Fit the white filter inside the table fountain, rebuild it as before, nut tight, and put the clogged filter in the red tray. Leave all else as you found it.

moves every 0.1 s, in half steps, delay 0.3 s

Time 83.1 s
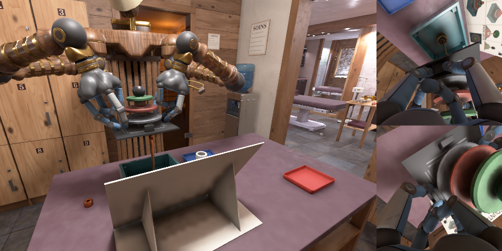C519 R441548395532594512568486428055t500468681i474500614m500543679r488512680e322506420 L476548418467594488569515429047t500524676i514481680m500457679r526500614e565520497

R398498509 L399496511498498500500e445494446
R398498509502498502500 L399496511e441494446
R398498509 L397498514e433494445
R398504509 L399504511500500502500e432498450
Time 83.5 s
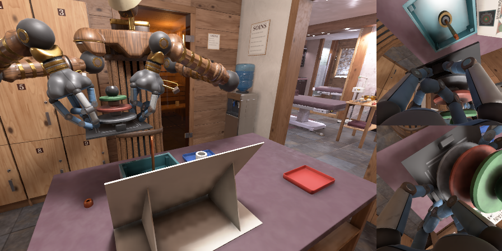C519 R417548396532594512569486429055t500468681i474500614m500543679r488512680e303509430 L452549419468594488569515430047t500524676i514481680m500457679r526500614e554518485

R400514509 L401512511e430502454
R408530508 L407530512e434512461
R418548506502498502500 L417548511498500500500e443524472
R434570508 L436566508e451538483
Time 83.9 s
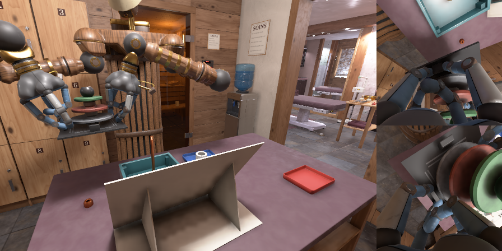C519 R397549398532594513570486430055t500468681i474500614m500543679r488512680e287513443 L432550421469594488570514430047t500524676i514481680m500457679r526500614e540517473

R453584507e482548539 L455582507e467550497
R474594504e494550529 L475592506e481552505
R488598504e503552520 L489594506e492552513
R497600505e508552515 L499596506e497554519
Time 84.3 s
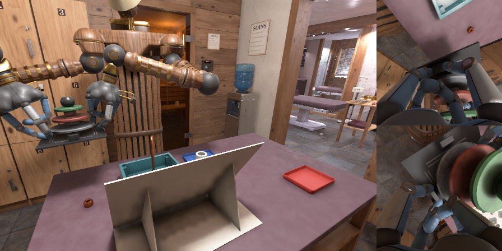C519 R375561399532594514571486430055t500468681i474500614m500543679r488512680e277521456 L410562422469594488571515431047t500524676i514481680m500457679r526500614e526522466

R501598504e512552512 L503598506e499554520
R503596504498500502500e514548512 L503594504e497552521
R503590504e514544510 L503588504e495546519
R501574504e513536506 L503574504e494536517
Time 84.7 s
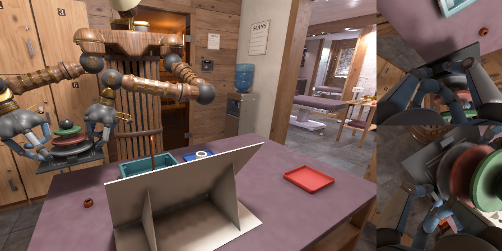C519 R371584399532594515571487430055t500468681i474500614m500543679r488512680e276533463 L406584422468594488571515431047t500524676i514481680m500457679r526500614e524534469

R501556504e513526504 L503556504e496528513
R501536504e510516500 L503536504e495518507
R503522504e508510497 L503520506e496512503
Re507504493 L503506504e496504501
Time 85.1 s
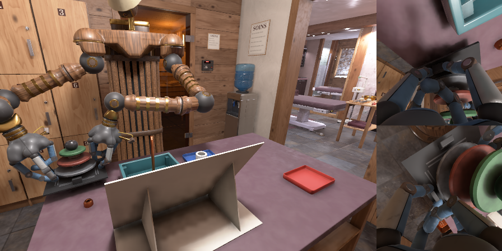C519 R371605399532594514571487431055t500468681i474500614m500543679r488512680e279543467 L405605422468594488571515431047t500524676i514481680m500457679r526500614e523545474

R500498502 Le498498498
hold
hold
Lt500496495i510500501
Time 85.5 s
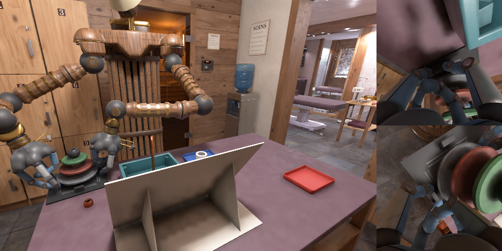C519 R371611399531594514571487431054t500468681i474500614m500543679r487512680e280546468 L406612423468594488570515431047t500524676i513481679m500457679r526500614e523548475

Lt500513496
Li510501501
Lt500513496i510502501
L501504504t500521502i510501500
Lt500518506i510509501
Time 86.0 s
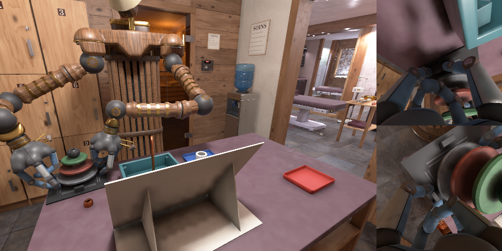C519 R371611399531594514571487431054t500469681i474500614m500543679r488512680e280546468 L406612422468594488570515431049t500526673i518479679m500457679r526500614e523548475

Li510515501
L502500502t500503503i510516500
Lt500502503i510516499
Lt500501503i513515500
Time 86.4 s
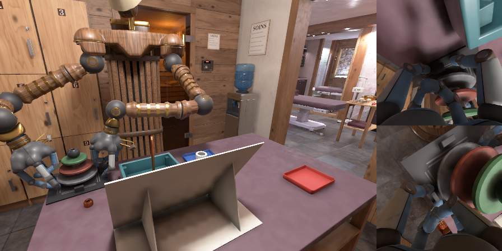C519 R371611399531594514571487431054t500469681i474500614m500543679r488512680e280546468 L406612423468594487570515430074t500551675i527482679m500457679r526500614e523548475

Lt500502503i506502502
Lt500503502i500492502
L500502502t500505501i496490501
L503492504t500507500i496493500
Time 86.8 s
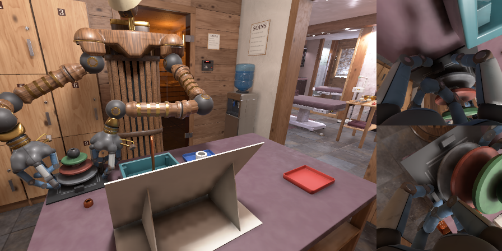C519 R371611399531594514571487431054t500469681i474500614m500543679r488512680e280546468 L406611423468594487571514430074t500551678i538504678m500457679r526500614e523547475

L505478505t500508499i497497500
L512456510t500503499i499500500
L520440515t500499500i500504500
L535426519500496502500i500505499e535466501
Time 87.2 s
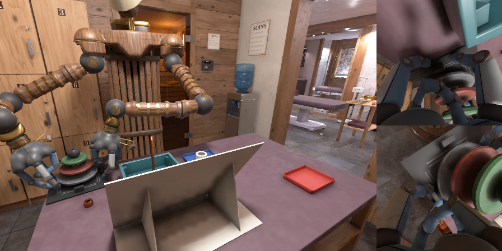C519 R371611399531594514571487431054t500469681i474500614m500543679r488512680e280546468 L406611423469594487571514430077t500554679i538495680m500457679r526500614e523547475

L554420520502494500500t500498500i501504499
L575426515504488499500t500499500
L592436506506480501500
L604446503506474501500i500501500
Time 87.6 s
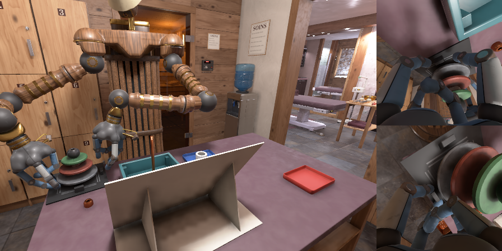C519 R371611399531594514571487431054t500469681i474500614m500543679r488512680e280546468 L410599425468594486571514431079t500556679i536498679m500457679r526500614e529542475

L609456502506472501500e568480546
L613470501506472501500
L615482501506472501500
L617492500506472499500
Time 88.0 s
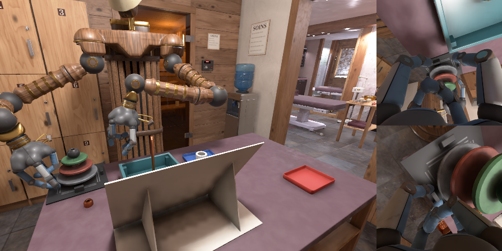C519 R371611399531594514571487431054t500469681i474500614m500543679r488512680e280546468 L430584427469594484580517443078t500555678i537499679m500457679r526500614e543537483

L617498498506470501500e555500567
L617500500506470501500e553500569
L615502499504472501500e544500566
L601508485504472501500e528506550
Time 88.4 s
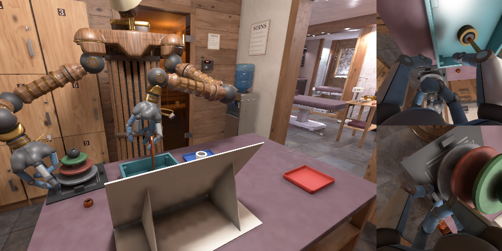C519 R371611399531594514571487431054t500469681i474500614m500543679r488512680e280546468 L452580427471594482589519460078t500555678i537500679m500457679r526500614e558537497

L578518470504472501500e510510527
L524528458502482500500
L477528453500492498500
L462522463
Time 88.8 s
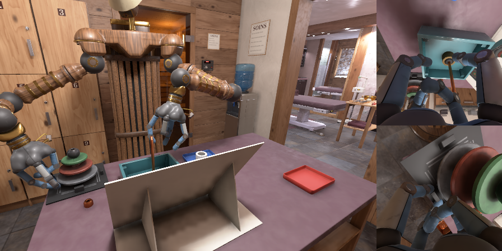C519 R371611399531594514571487431054t500469681i474500614m500543679r488512680e280546468 L480580425474594479596523484078t500555678i537500679m500457679r526500614e568538512

L472512478
L487504494
hold
hold
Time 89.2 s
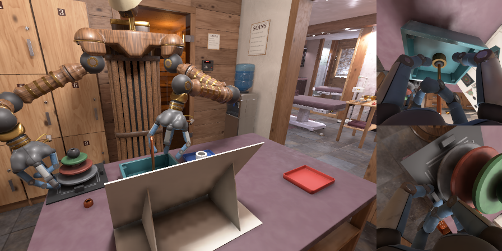C519 R371611399531594514571487431054t500469681i474500614m500543679r488512680e280546468 L479586415476595479597523493078t500555678i537500679m500458679r526500614e564540507

L500500502
hold
hold
Lt500483503i490500501m500486500r496500514
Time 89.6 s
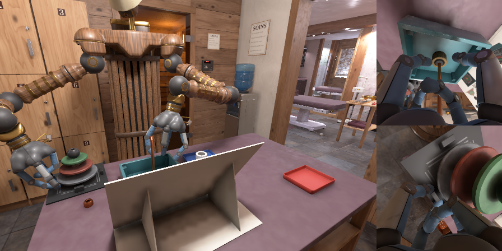C519 R371611399531594514571487431054t500469681i474500614m500543679r488512680e280546468 L478587414477595478597522493078t500555678i537500679m500458679r526500614e563540506

Lt500489506r493500518
Lt500488505i490500501m500486500r492500518
Lt500480499i490500500r490500517
Lt500475495i489500499m500496500r489500517
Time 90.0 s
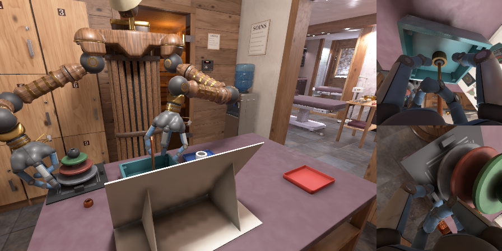C519 R371611399531594514571487431054t500469681i474500614m500543679r488512680e280546468 L478587414477595478597522493077t500551680i535500679m500455679r525500617e563540506

Lt500481495r488500516
Lr486500516
Lr485500515
Lr484500514
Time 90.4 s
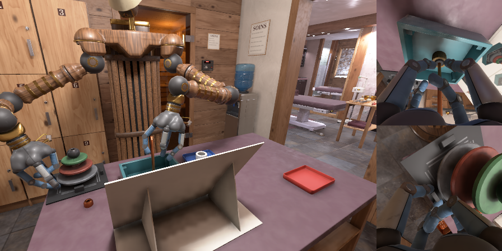C519 R371611399531594514571487431054t500469681i474500614m500543679r488512680e280546468 L478587414477595478597522493065t500526682i522500680m500441679r514500641e563540506

Lr483500513
Lr482500512
Lr481500510
Lr483500507
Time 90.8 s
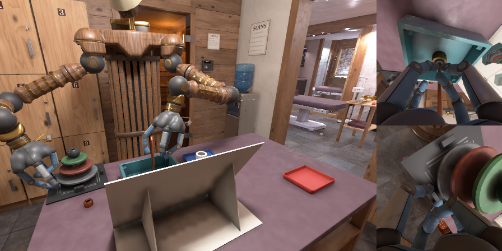C519 R371611399531594514571487431054t500469681i474500614m500543679r488512680e280546468 L478587414477595478597522493057t500517679i517500679m500441679r496500661e563540506

Lr484500505
Lr484500504
L503498504r484500503
Lr484500502
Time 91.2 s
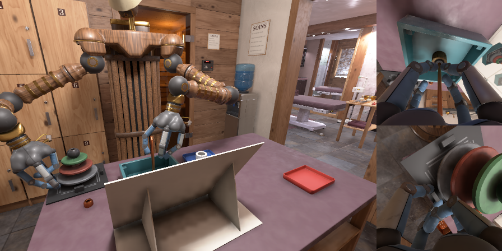C519 R371611399531594514571487431054t500469681i474500614m500543679r488512680e280546468 L478587414477595478597522493057t500517679i517500679m500441679r474500674e563540506

Lr484500501
Lr486500501
hold
L500506502r495500500
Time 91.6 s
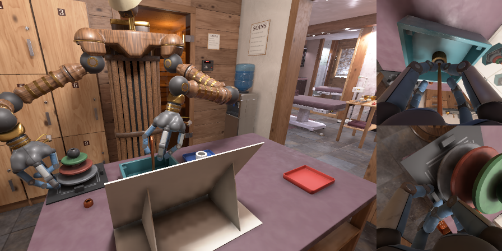C519 R371611399531594514571487431054t500469681i474500614m500543679r488512680e280546468 L478587414477595478597522493057t500517679i517500679m500441679r455500678e563540506

L498516500
L496528499
L495536497
L495540497e492516499
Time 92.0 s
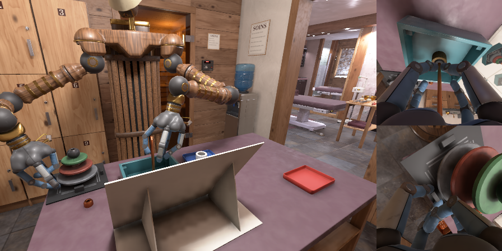C519 R371611399531594514571487431054t500469681i474500614m500543679r488512680e280546468 L478588414477595478597522493057t500517679i517500679m500441679r441500679e563540506

L495542497e492516499
L496540499e490518500
L496536499
L498534498
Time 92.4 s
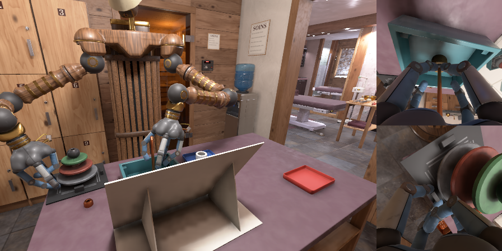C519 R371611399531594514571487431054t500469681i474500614m500543679r488512680e280546468 L477594413476595478597522493057t500517679i517500679m500441679r440500679e561544506

L498530498
L496526499
L498522500
L500514502
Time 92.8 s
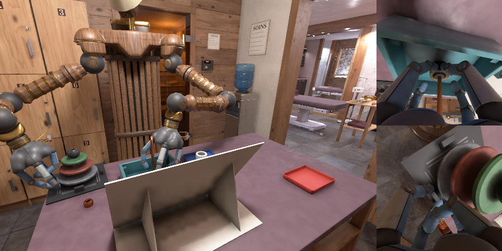C519 R371611399531594514571487431054t500469681i474500614m500543679r488512680e280546468 L475604412476595478597522493057t500517679i517500679m500441679r440500679e559548506

L500504502
hold
hold
hold
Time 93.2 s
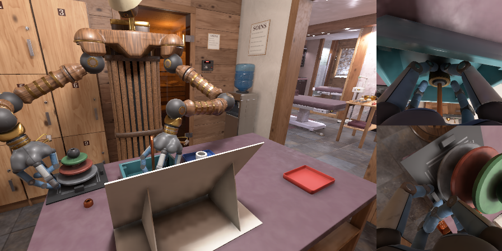C519 R371611399531594514571487431054t500469681i474500614m500543679r488512680e280546468 L475610411476595478597522493057t500517679i517500679m500441679r440500679e558550507

Lm500511502r511500502
hold
Lm500513501r513500501
Lm500515499r515500499
Lm499516498r516499498
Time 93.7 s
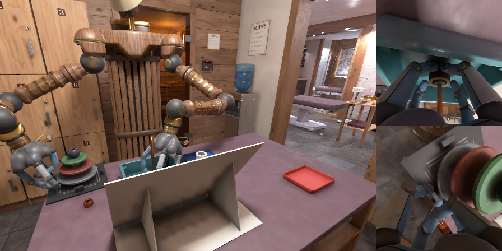C519 R371611399531594514571487431054t500469681i474500614m500543679r488512680e280546468 L475610411477595478597522493055t500517679i517500679m500443680r442500679e558551507

Lm498515497
hold
Li499499499m497513497r514497497
Li498498498
Lt500499499
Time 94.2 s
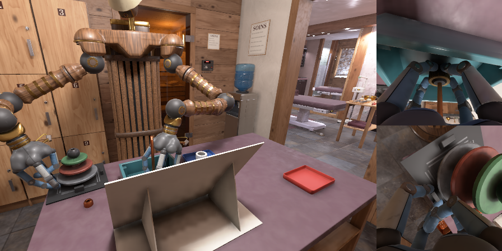C519 R371611399531594514571487431054t500469681i474500614m500543679r488512680e280546468 L474609411476594477597523493046t500518679i518500679m502453682r452502682e558550507

L503502504502500500500
hold
L503500506
L503488506
L503470504
L503440504
L503416506e511456480
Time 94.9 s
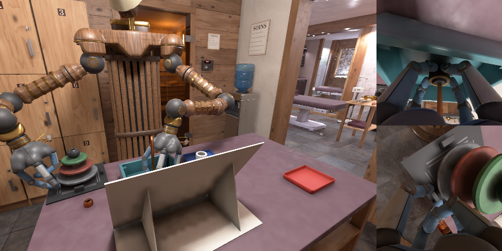C519 R371611399531594514571487431054t500469681i474500614m500543679r488512680e280546468 L474609411476595478597523493045t500517679i518499678m502453682r452502682e558550507

L503396504e515444478
L502386502e510442472
L500382502e508440471
L500382502e506438471
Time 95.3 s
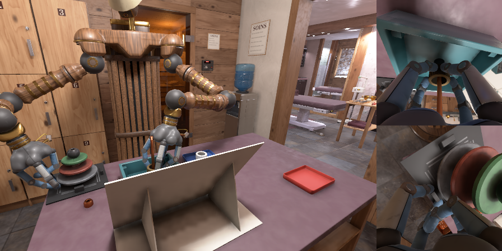C519 R371611399531594514571487431054t500469681i474500614m500543679r488512680e280546468 L475598411477595478597522493044t500518679i518499678m503454682r453503682e559545504

L500382502e504436471
L507388503500498502500e505436477
L537414503502492502500
L571448503504484499500
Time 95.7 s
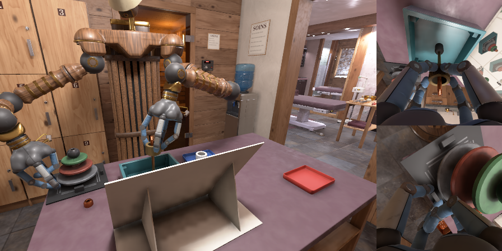C519 R371611399531594514571487431054t500469681i474500614m500543679r488512680e280546468 L475572411477595478597522493044t500518679i518500678m503454682r453503682e562531499

L602486507504478499500
L619512508504474499500e537506557
L625524507504472497500e535508559
L622524506504472497500e531510558
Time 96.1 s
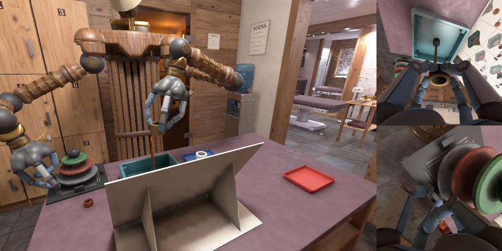C519 R371611399531594514571487431054t500469681i474500614m500543679r488512680e280546468 L483553411478595478598522500044t500518679i518500678m503454682r453503682e566520499

L621524508504472497500e526510555
L623524508504470497500e524508553
L623526508501470496500e519508548
L623524508501472496500e517508544
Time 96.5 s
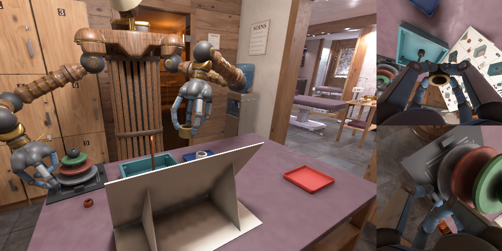C519 R371611399531594514571487431054t500469681i474500614m500543679r488512680e280546468 L509558412484596476595521521044t500518679i518500678m503454682r453503682e574523513

L621524508502472498500e514506540
L623524508500470498500e512506537
L621524508499470496500e509508531
L621524508499472496500e508504527
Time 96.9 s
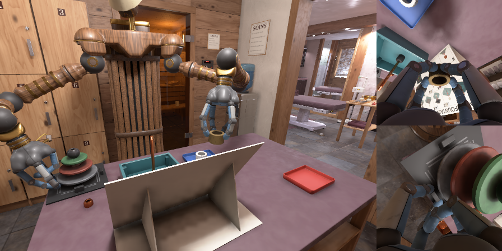C519 R371611399531594514571487431054t500469681i474500614m500543679r488512680e280546468 L537563413490596476589519542044t500518679i518500678m503454682r453503682e579525525

L620522506498472498500e508500523
L622522506497470496500
L620524506497470496500
L620524506497472496500
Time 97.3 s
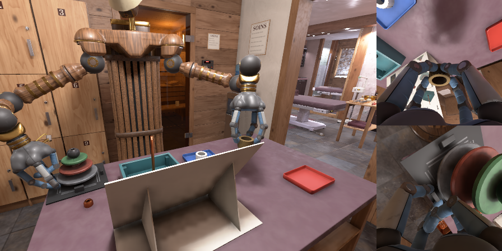C519 R371611399531594514571487431054t500469681i474500614m500543679r488512680e280546468 L564569415497597475577518561044t500518679i518500678m503454682r453503682e581526533

L621524508495472497500e502496502
L620522506495470497500
L620522506495470497500
L618524506493472497500
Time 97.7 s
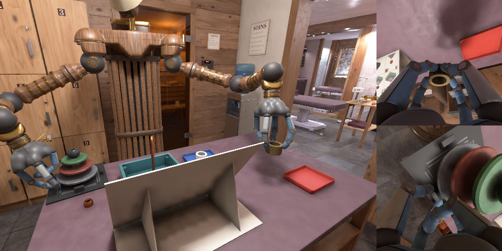C519 R371611399531594514571487431054t500469681i474500614m500543679r488512680e280546468 L592575416503596474562518576044t500518679i518500678m503454682r453503682e582527536

L614534505493474497500e495498479
L604546505493474497500
L573562503495482497500
L539574502497490496500
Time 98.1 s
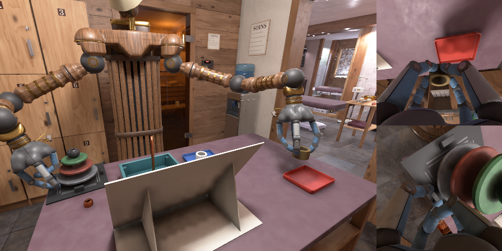C519 R371611399531594514571487431054t500469681i474500614m500543679r488512680e280546468 L616580417509596473546520586044t500518679i518500678m503454682r453503682e582527535

L512562498
L500540500
L496518501
hold
